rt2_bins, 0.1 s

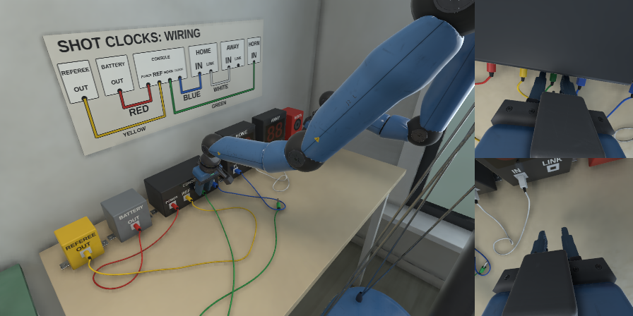R 537 -208 114, 37 0 -93, -1 -100 0, 31. L 667 260 56, 37 0 -93, 0 -100 0, 31. Base. Camera -7 730 640, 63 -61 -49, -70 -71 -3

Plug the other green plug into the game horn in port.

0 124 141 128 128 128 120 171 120 128 138 128 128 128 172 128 128 128
